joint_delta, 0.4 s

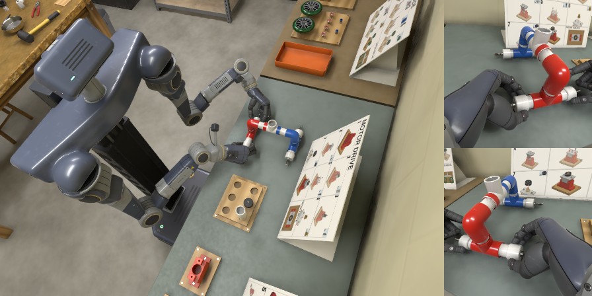R joints -30 13 -33 95 -13 -54 82, 360 222 22, -2 69 -72, 100 3 0, 26, tips 14 24 124, 24 65 125, 8 66 126, -10 43 56, -22 42 51. L joints 92 14 -35 95 64 -103 -22, 352 353 22, 4 -69 -73, -100 -6 1, 26, tips 15 -26 124, 24 -67 125, 7 -66 125, -10 -43 56, -22 -42 51. Torso joints 557. Base. Camera 677 -275 1072, -34 37 -87, 89 43 -16

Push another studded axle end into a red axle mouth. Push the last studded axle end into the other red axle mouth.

R490512498488495499515485t503531489i498485495m498482492r500499500l500500500 L500501500499500500500485t505469489i497517495m499516494r500501500l500500500 B500500500
